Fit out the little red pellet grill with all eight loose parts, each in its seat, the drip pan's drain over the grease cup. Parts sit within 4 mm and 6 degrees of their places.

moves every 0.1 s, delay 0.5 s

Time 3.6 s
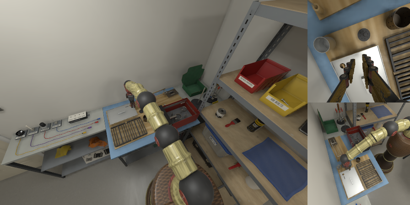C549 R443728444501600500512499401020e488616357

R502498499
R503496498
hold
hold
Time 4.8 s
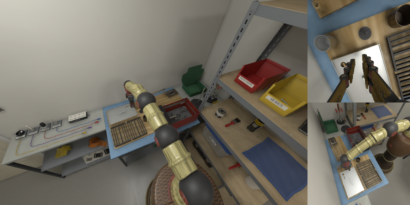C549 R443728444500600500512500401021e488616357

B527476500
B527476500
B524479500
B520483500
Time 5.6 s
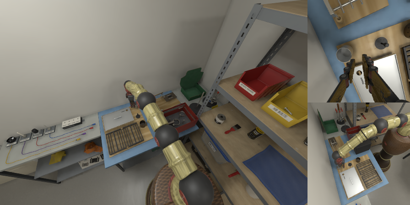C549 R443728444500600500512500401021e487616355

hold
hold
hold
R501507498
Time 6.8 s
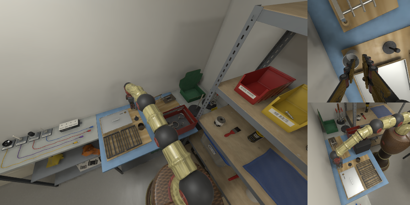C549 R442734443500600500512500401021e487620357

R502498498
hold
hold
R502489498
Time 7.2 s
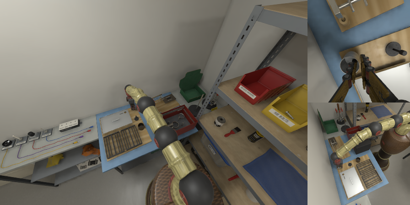C549 R443739443500600500512500401004e487625358

R502478498
R504463498501501500500
R508456496500503500500
R515449493500506500500
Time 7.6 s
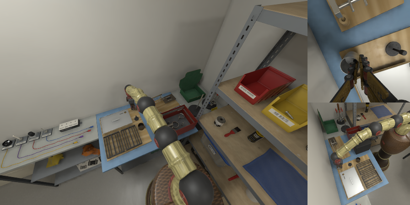C549 R443739443500600500512500401003e487626358

R523449490499509500500
R532452487499512500500
R539458485499514500500
R544465483499515500500
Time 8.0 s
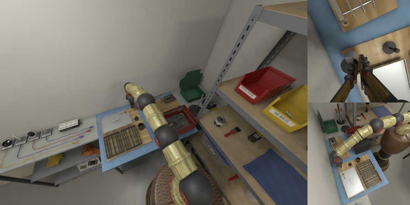C549 R443730443500600500512500401003e488618357

R548470482499514499500
R551476482499514499500
R552479482499514499500
R554482483499515499500
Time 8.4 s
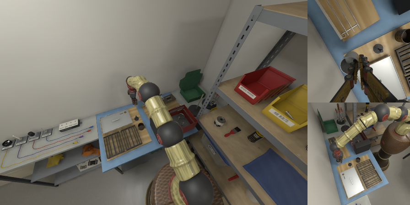C549 R455709438499600501495501400003e495590353

R555483485499515499500
R556486486499514500500
R556488489500514500500
R557491490500514499500
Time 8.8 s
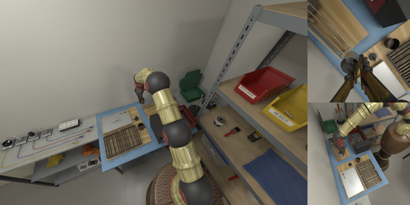C549 R471700432500600500478500402003e502576349

R557492492500514499500
R557493492499514500500
R557494491499515500500
R557495491500515499500
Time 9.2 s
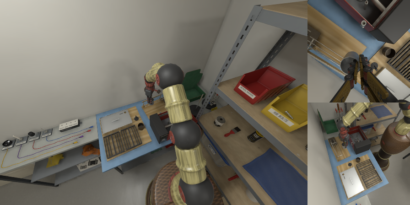C549 R493694426499600500459499409003e514564344

R557496491500514499500
R557498490500514499500
R556501490500514500500
R555504490500513500500
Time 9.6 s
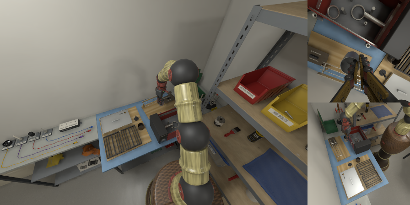C549 R515692423499600500441499419003e525558341

R553508490500511499500
R546514491500508499500
R536519492500505499500
R522520494
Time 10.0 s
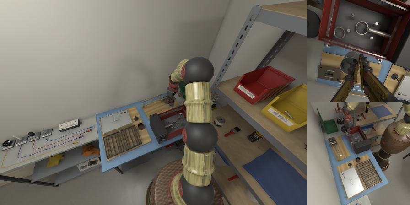C549 R538692419499600500426499433003e537555339

R510517496
R501509498
hold
hold
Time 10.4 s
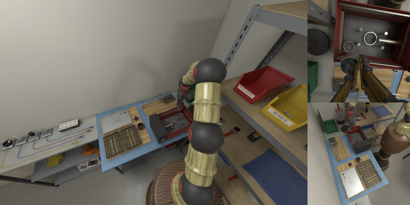C549 R558696416499600500417499444003e547555339

hold
hold
hold
hold
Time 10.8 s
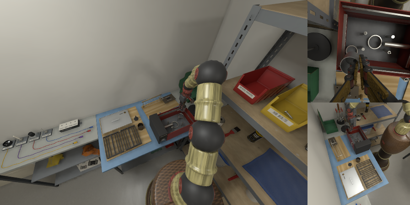C549 R563703415499600500417499445003e551559341

R498498499
hold
hold
hold
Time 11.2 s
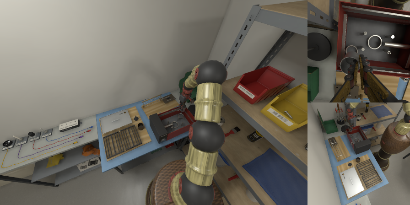C549 R563703415499600500417499445003e551559341

R500508500
R501519502
R502530502
R502534503501501499500
R501537500
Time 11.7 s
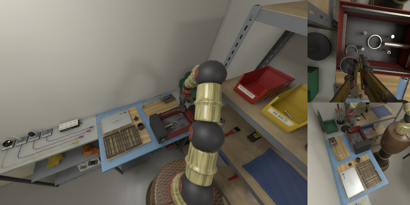C549 R562703415499600500417499445003e551559341

R500535499
R500529498
R500524498
R502517500
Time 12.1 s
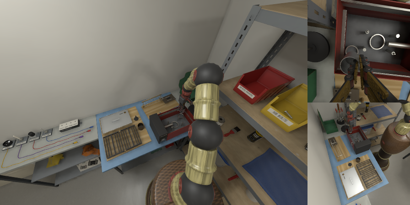C549 R563712416499600499417499445003e552564345

R503512500
R503510500
R501510499
R500510499
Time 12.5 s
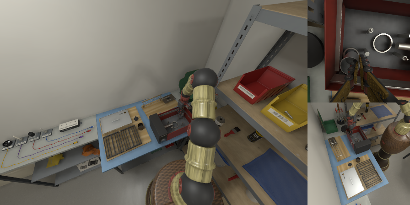C549 R564726416500600500416500445003e553574351

R499510499
R499506498
hold
hold
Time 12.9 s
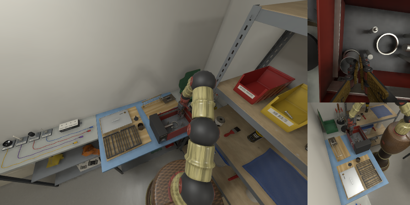C549 R565733417500600500416500445003e554580354

hold
hold
hold
hold
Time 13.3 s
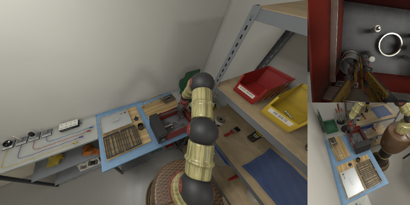C549 R565736417500600500416500445003e554582355

hold
hold
R499498498500500500510
R499498498500500500508
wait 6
R500493499
R500483499
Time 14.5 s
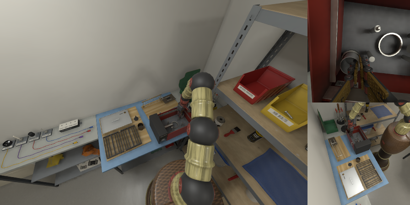C549 R565736417500600500416500445006e554582355

R500471499
R499461498
R498450498
R497439498
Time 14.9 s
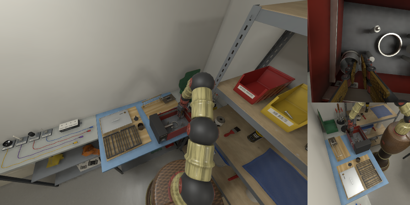C549 R565736417500600500416500445014e554582355

R486441495499505499540
R468455488497514498540
R457474484494522498540
R459485485493526498540
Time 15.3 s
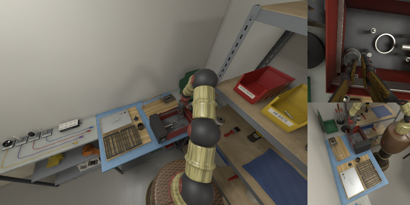C549 R565724416500600500416500445014e553575351

R467490488493528499540
R473492489494529499540
R474492489494529500540
R474492488494528500540
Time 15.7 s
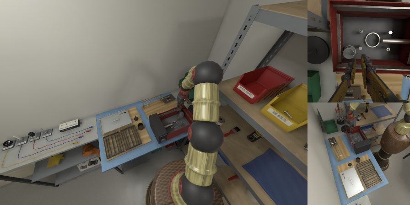C549 R556704414502600498410501456014e548560343

R473492488494528501533
R472493489494528502500
R472493490494528502500
R472493489495528503500
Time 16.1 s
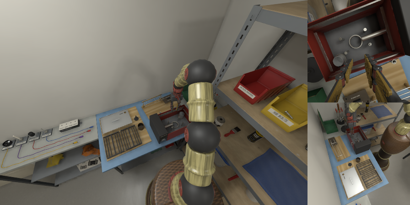C549 R544700409501599489400501494039e541558341

R472493489496529503500
R473493489496529503500
R473493489496528504500
R473494489497528504500
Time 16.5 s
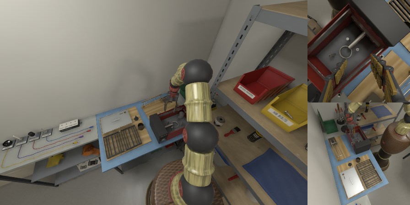C549 R533698406494598482406501533073e538558341

R473494490497528504500
R472494490498528504500
R473494490499528504500
R473494490499529503500
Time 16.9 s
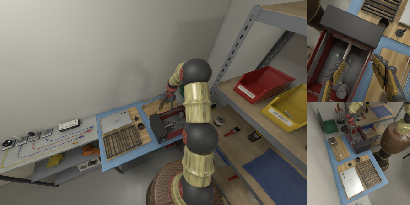C549 R522696402483597481427501568076e536556339

R473493490499529503500
R473493489499528503500
R474492490500528503500
R474493489500528503500
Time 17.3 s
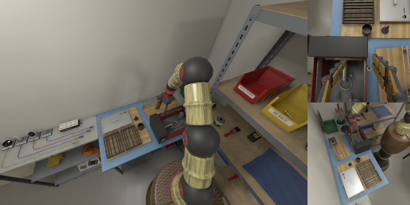C549 R510694398471595487459500591076e534553336

R473494490501529502500
R473495490501528502500
R473497490501528501500
R474500490501528501500
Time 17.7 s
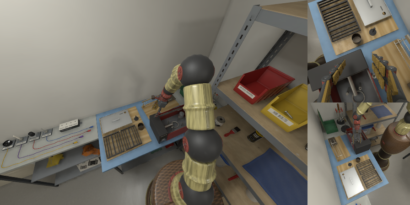C549 R498692394464593501503501600076e530546327

R474502491501529501500
R476506491500529501500
R477510492500528501500
R479514493501528500500
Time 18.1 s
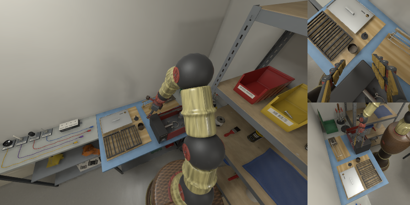C549 R488690392465592514538500592076e526542321

R482518494501528500500
R484520496500528500500
R487524497500528501500
R490528497500529500500
